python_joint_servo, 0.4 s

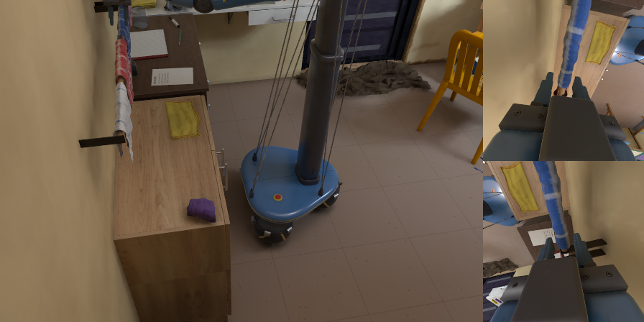R joints -12 70 51 0 -114 -78, 737 -83 1321, 11 2 -99, 99 0 11, 40. L joints -12 70 51 0 -114 -78, 737 82 1322, 11 -2 -99, -99 0 -11, 40. Torso joints 841. Base. Camera 570 1662 2124, -13 -70 -71, -98 18 1
right.servo_j([-0.202, 1.214, 0.893, -0.006, -1.992, -1.370])
right.gripper.move(0.040)
left.servo_j([-0.202, 1.216, 0.892, -0.003, -1.992, -1.370])
left.gripper.move(0.040)
torso.move(0.841)
base.move(0.000, 0.000, 0.000)

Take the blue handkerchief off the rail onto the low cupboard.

right.servo_j([-0.200, 1.317, 0.646, 0.001, -1.962, -1.369])
left.servo_j([-0.200, 1.323, 0.635, 0.004, -1.956, -1.368])
